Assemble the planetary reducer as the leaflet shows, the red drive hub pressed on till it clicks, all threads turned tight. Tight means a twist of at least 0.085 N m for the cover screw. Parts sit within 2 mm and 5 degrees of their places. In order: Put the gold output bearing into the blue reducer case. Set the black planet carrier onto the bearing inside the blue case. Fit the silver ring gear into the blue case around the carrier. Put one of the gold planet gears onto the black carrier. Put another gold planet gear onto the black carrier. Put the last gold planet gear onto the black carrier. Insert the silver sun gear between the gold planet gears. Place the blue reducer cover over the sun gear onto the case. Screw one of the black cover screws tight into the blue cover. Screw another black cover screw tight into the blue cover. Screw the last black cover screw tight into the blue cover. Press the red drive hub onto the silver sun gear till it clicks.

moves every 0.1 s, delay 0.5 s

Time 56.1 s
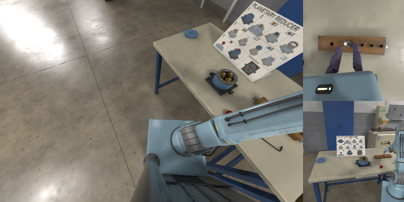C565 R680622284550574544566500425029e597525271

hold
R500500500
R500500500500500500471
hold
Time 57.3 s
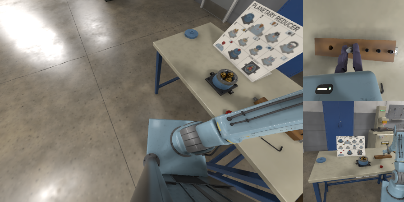C565 R681627287550574544566500425013e601528272

R492473507500498500500
R483471515500496500500
R472477526500493500500
R463487534500491500500
R461492537500490500500
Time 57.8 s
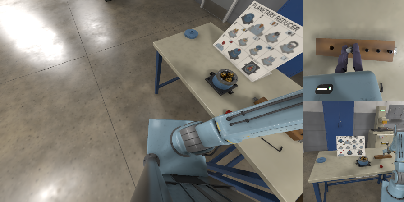C565 R681623287550574544566500425013e598526272

R460492537500490500500
R460492537500490500500
R460492537500490500500
R459492537500490500500
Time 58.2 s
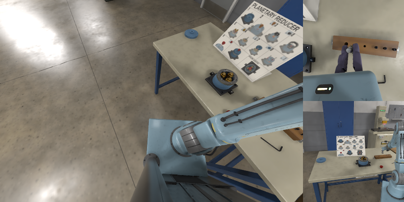C565 R669614298546574548573500431013e586520273

R460492537500490501500
R460492537500490501500
R459492537500490500500
R460491536500490500500
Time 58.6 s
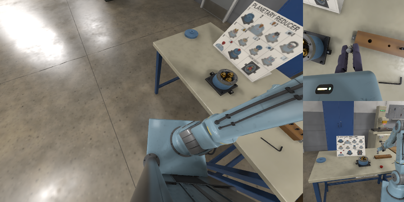C565 R652610314539574555582500443013e574516273

R461492536500490500500
R464498533500490500500
R469505528500491500500
R480512518
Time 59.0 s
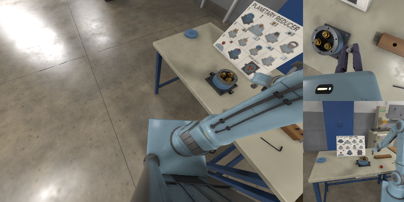C565 R637607328531575559589500454013e567514273

R492515507
R499510501
hold
R500500500
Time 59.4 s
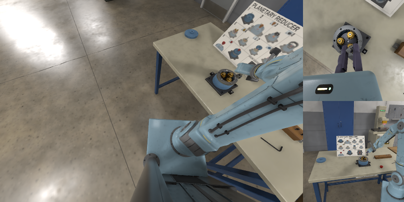C565 R619606345521575563595499469013e561513274

hold
hold
hold
R503501507500501500500
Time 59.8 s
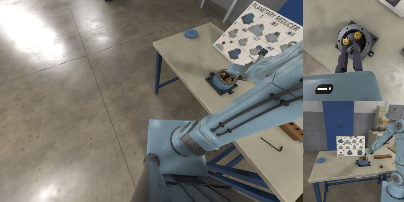C565 R617610347520575563595499470013e563513276

R505503514501502500500
R504507513
R502510507
R501511503
R501511501500501500500e508503504
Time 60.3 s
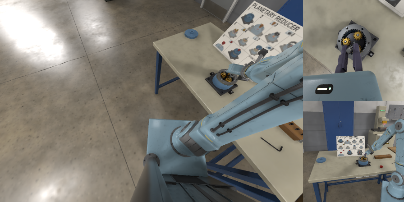C565 R617610347521575563595499470013e563514277

R500509500
R500509499500500500500
R500509500
R500509500
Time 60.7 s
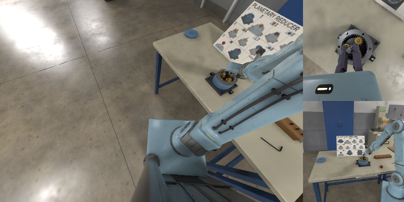C565 R618613351521574564595500468013e566515281

R500506500
hold
hold
R500501500500500500510
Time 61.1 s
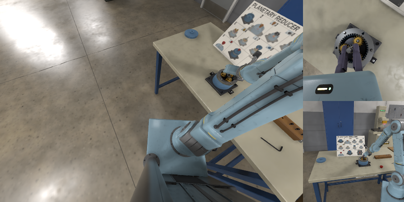C565 R619617352522574563595500468013e569516283

R500500500500500500508
R501499500
R501497500
R501490500
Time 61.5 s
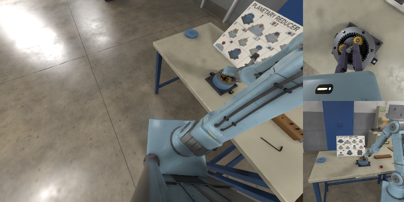C565 R619619352522574564595500468013e570517285

R501481500
R500474499
R499468500499500500500
R498469507500500500529
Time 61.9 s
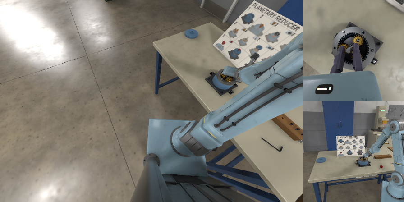C565 R619619352522574564595500468021e570517284

R495480525502500499500
R492494542504500499500
R490504548505499499500
R491508547505499499500e509509531
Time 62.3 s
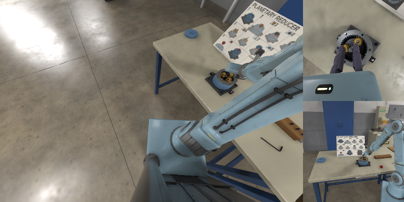C565 R619612352522574564595500468021e567515280

R491509548505499499500e505511536
R490509548504499498500
R491510548505500498500
R491511551505500498500
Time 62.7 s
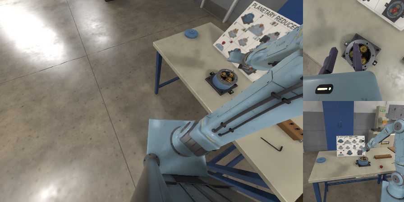C565 R617603362523572566595499468048e564514280

R490511553505500498500
R490510552505499498500
R490510552506499498500
R490511552506500499500
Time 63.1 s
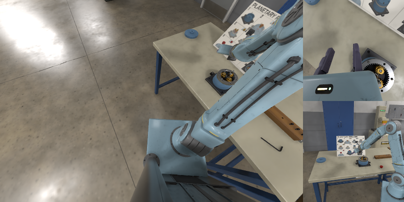C565 R613607382523567571595500469050e567519294

R490511552505500499500
R490511552505499498500
R491511552505499498500
R490511552506499498500
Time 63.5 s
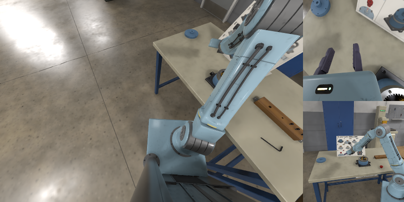C565 R608612405524561575595500470050e564527313

R491511552506500498500
R490511552505500498500
R490511552505499498500
R491510551505499499500
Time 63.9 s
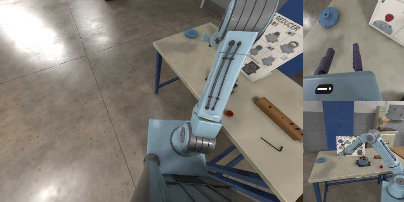C565 R603617431524554580596500471050e559542333

R491510548505499499500
R492510546505499498500
R494508536504500498500
R497505525503500499500
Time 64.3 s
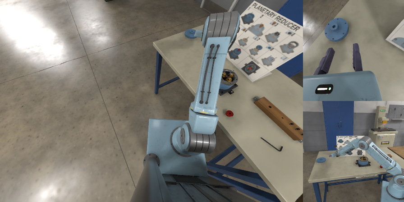C565 R599622453525548584596500471050e556559347

R498502514
R501501505501500500500
hold
hold
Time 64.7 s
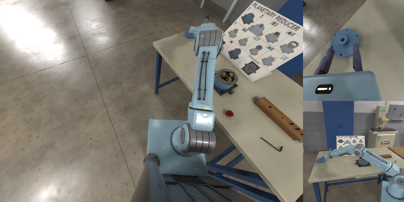C565 R595626472525542587596500473050e559575354

R500505504501500500500
R500509509
R500514513501500499500
R501513513502500499500
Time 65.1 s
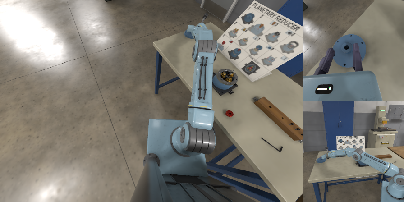C565 R594627479525540588596500472050e562585357

R500513510
R501511505
R500509502
R499508501
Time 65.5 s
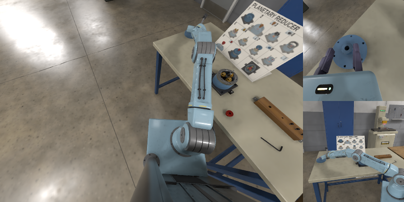C565 R593629481525539589596500473050e563589358

R500505500
hold
R500500500
hold
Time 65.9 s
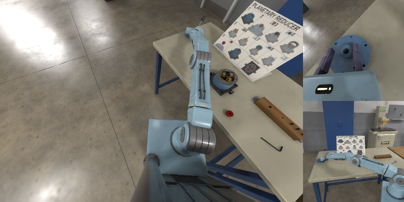C565 R593635485526537589596500473050e566603360

R500500500500500500460
R500500500500500500460
R500500500500500500460
R500500500500500500460
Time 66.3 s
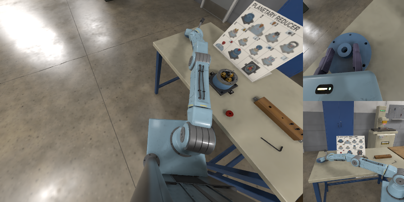C565 R593637485525537589596500473050e565605360

hold
hold
hold
hold
R500491500
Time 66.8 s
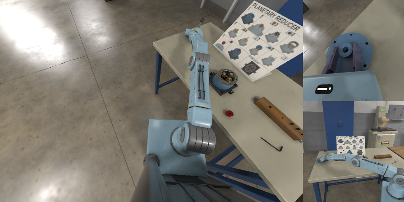C565 R593637485525537589596500473035e565605360

R500482499
R502473494501499500500
R504471488
R506474482500498500500
R508483475500496500500
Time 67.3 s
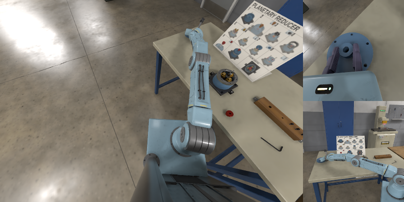C565 R593637485525537589596500473034e566604360

R511489470500496500500
R513491466500496500500
R515489460500496500500e496458482
R519488454500495500500e501458478
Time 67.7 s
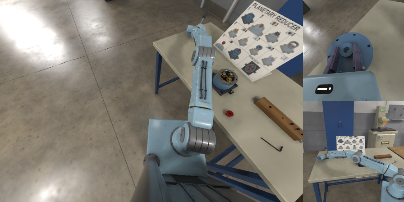C565 R595626482524537590597500474033e565586357

R518487452500494500500
R519488453500494500500
R519487452500494500500
R518487452500494500500
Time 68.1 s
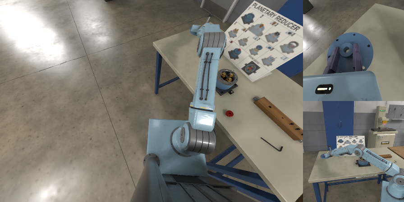C565 R600621468519537591598499480033e563567350

R518488452500494500500
R518488452500494500500
R519487452500494500500
R519487452500494500500
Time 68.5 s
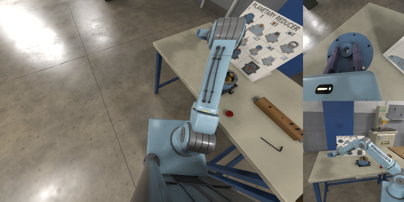C565 R607616450512537592599499487033e566555342

R519488452500494500500
R519488453500493500500
R519488453500493500500
R519488453500494500500
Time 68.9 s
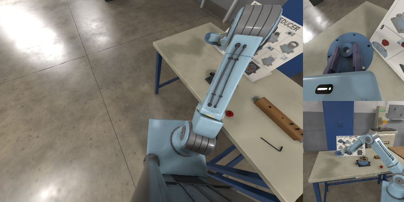C565 R616610426503537593600500497033e574540326

R519487452500494499500
R519487452500494499500
R520488452500494500500
R519491453500494500500
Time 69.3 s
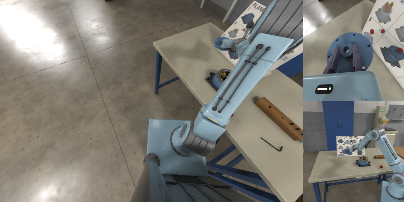C565 R624605404494537593600500507033e580533314

R518498457501494500500
R514507466501495500500
R509515482
R504516494
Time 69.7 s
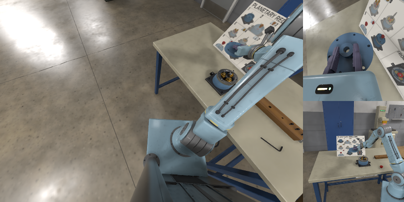C565 R632600383486537592599500515033e585528302

R501510500
hold
R500499499
hold
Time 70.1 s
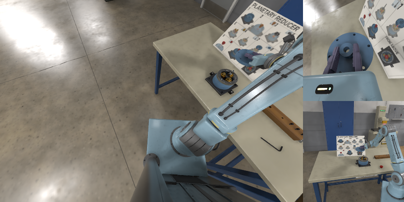C565 R638599367479537591598500522033e590528297

hold
R493499495500498500500
R484500490500497500500
R474500484500496501500
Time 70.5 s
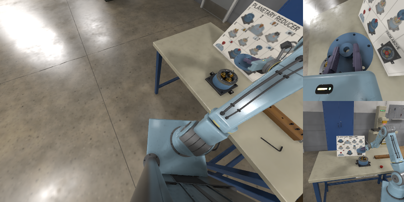C565 R639604366479537591597500523033e593530297

R467501480500494501500
R466500479500493501500
R470501481500494501500
R481503488500496500500
R491506494500498500500
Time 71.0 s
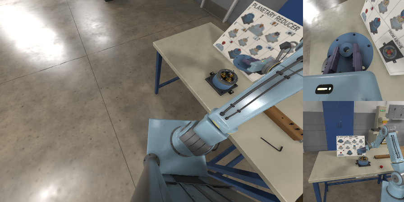C565 R636604363477537590597499525033e591529296

R497508498
R499509499
R500510500
R500511500
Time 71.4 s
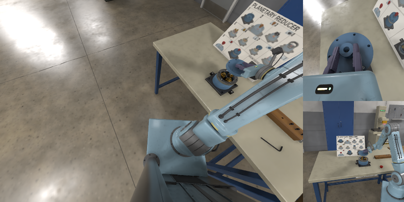C565 R621604354469537588594501534033e586524290

R500512500
R500512500
R500512500
R500512500
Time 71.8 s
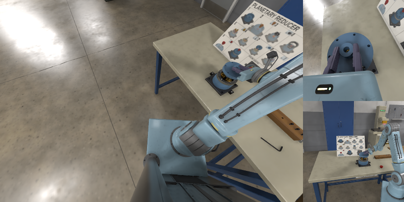C565 R620608353468537587594501535033e588525291

R501512500
R500510500
R501507499
hold
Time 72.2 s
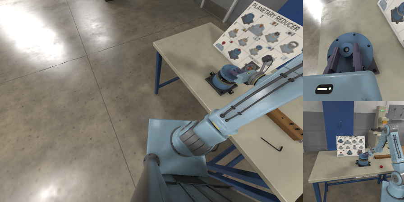C565 R620613353468537587594501535033e591527293

hold
R501501500500500500510
R500500501500500500508
R501500501
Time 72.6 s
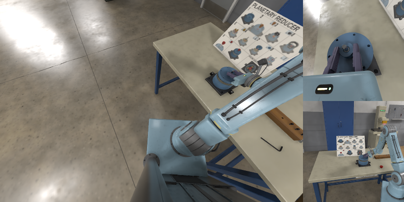C565 R620618354467536587594501535033e594530295

R501497500
R501490500
R500480500
R500468498
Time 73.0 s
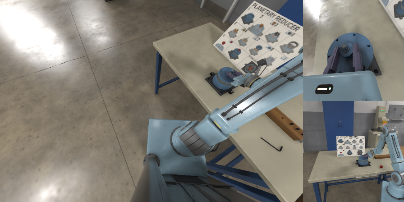C565 R620618354467536587594501535036e595530295

R504462495498499499483
R514477483492493496500
R525498470486488494500
R532512462484485492500
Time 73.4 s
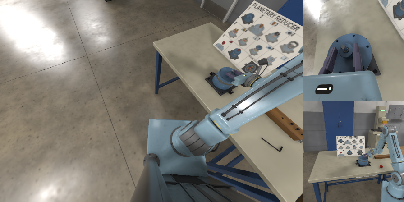C565 R620615354467536587594501535041e592528294

R534516460484484490500
R535517459484484489500
R536518458484484488500
R535517459485485488500
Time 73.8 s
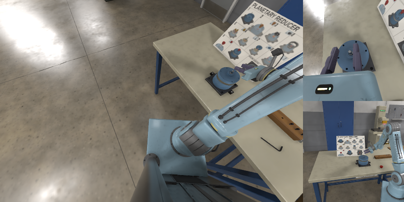C565 R624604349463544582591500541026e588524288

R536517458485485487500
R537517458486484485500
R537516458487484485500
R538516458488484484500
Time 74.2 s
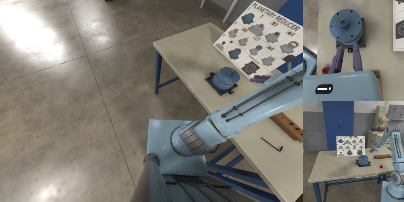C565 R637609333455565561581500559024e595528288

R538516458489484483500
R538516460491484483500
R538516460492484482500
R538515461493485482500
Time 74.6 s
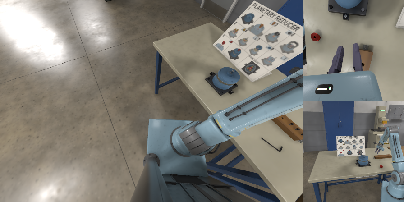C565 R653616315459584535565500576024e603533288

R533512465494486484500
R525509474495489488500
R517507483497493491500
R509504492
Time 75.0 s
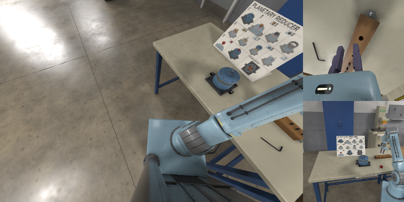C565 R669622297475596513545500589024e608536287

R502502498500499498500
hold
hold
R498505500
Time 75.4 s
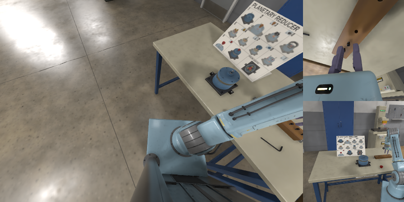C565 R683627283495600501525500597024e612539284

R496509499
R496511500
R497510500
R498509500
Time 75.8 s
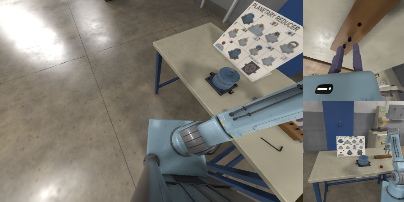C565 R685628280500600500522500597024e612539283

R499508499
R500505499
hold
hold
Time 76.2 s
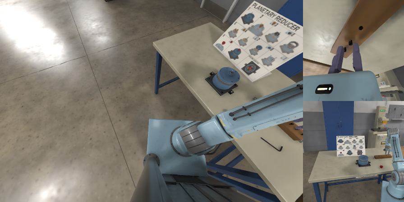C565 R684631280500600500522500597024e613539283

R500500500500500500476
hold
hold
hold
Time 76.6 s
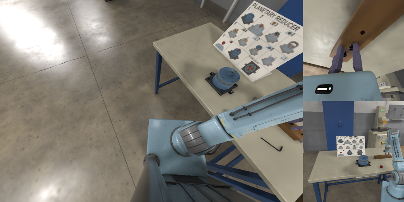C565 R683635280500600500522500597024e613540284

hold
hold
hold
hold
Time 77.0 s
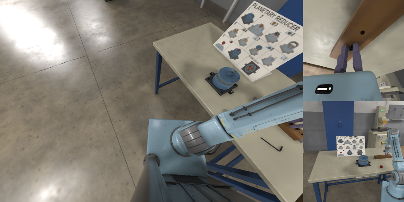C565 R683635280500600500522500597009e613540284

R500491500
R500480500
R498467502
R496460505500497500500
R491468512500484500500
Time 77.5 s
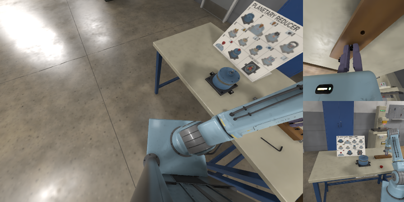C565 R683635280500600500522500597009e613540284

R485482520500469500500
R480491528499460500500
R477493532499456500500
R476494534500455500500
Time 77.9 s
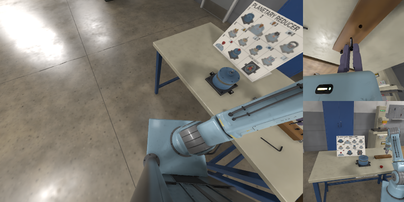C565 R683622281501600500521500598009e608535283

R475493533500455500500
R475493533500455500500
R475493534500455500500
R476493533500455500500
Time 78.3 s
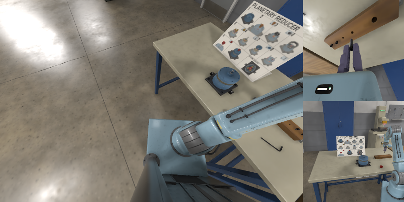C565 R675616292500600500466500594009e601530282

R475493533500455500500
R476494532500456500500
R475494533500454500500e493496499
R475493534500454500500e494497499
